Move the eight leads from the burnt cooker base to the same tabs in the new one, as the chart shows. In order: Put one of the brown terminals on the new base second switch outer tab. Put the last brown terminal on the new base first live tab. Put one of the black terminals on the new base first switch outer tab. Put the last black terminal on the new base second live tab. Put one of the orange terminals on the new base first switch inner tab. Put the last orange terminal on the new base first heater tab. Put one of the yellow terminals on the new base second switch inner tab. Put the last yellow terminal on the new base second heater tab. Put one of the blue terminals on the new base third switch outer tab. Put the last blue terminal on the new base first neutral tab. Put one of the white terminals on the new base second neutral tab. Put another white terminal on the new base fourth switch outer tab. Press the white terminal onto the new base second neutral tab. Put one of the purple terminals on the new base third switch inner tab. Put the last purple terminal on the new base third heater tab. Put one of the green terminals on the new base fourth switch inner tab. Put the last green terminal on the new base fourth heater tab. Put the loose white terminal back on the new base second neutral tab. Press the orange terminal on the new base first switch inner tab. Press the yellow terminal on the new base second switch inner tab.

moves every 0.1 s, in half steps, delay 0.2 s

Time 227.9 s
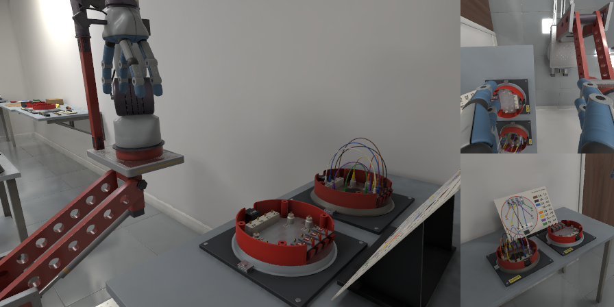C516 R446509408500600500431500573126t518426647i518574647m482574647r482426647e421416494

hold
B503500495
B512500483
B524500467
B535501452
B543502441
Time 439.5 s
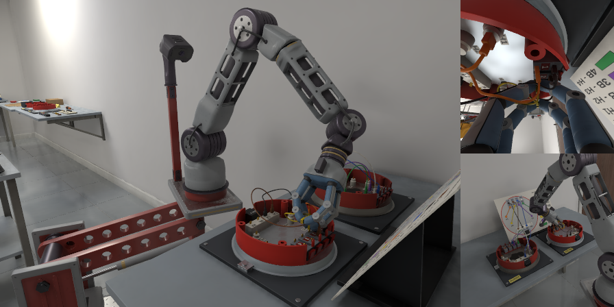C516 R539583401454572448572497431000t518493645i518508645m482508646r482493646e515475480

R498502502
R498502502
hold
hold
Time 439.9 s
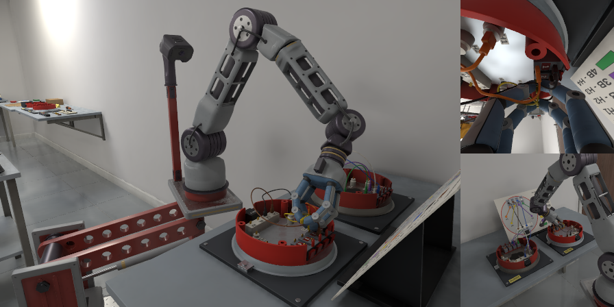C516 R539583401454572448572496431000t518493645i518508645m482508646r482493646e515475480

R502502498
R503500495
R503500495
hold
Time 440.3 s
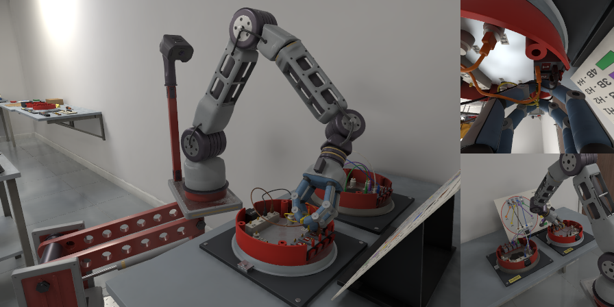C516 R539583401454572448572496430000t518493645i518508645m482508646r482493646e515475480

hold
R501508496t501529481i500460469m500458467r500542467
R499516494i500459469m500457467
R499520496t501529480m500457466
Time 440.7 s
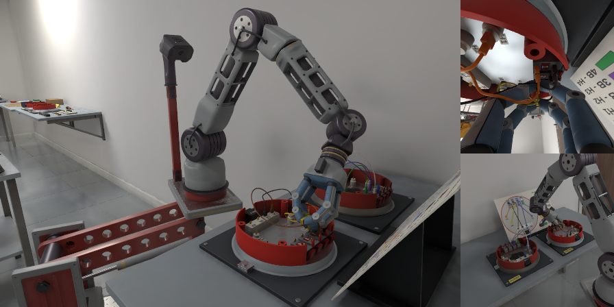C516 R539583401454572449572497431000t518493645i518508645m482508646r482493646e515475480

R499524496
hold
hold
hold
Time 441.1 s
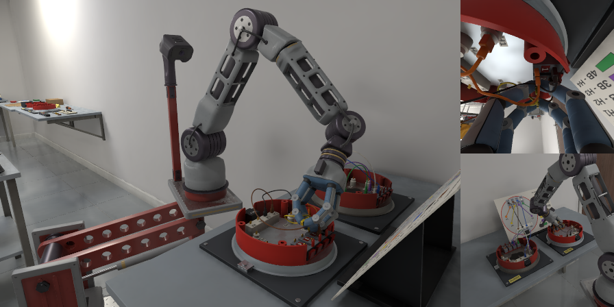C516 R539585401454572448572496431000t518492645i518506644m482508646r482493646e515475480

hold
R499512494
R499508496
R499506496
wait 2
Rt500494500i500498498m500470482r500529483
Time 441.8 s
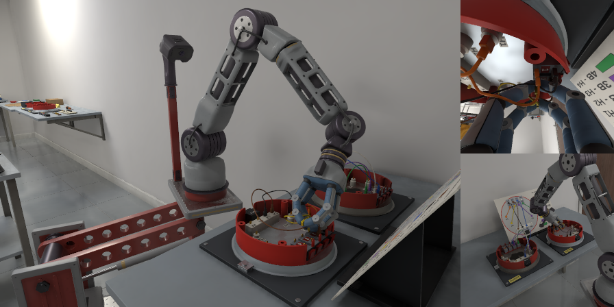C516 R539584401454572449572496431000t518492645i518507644m482508646r482493646e515475480

Rt500491500i500511502m500471483
Rt500490500
Rt500493500i500514503
Rt500501500i500517505
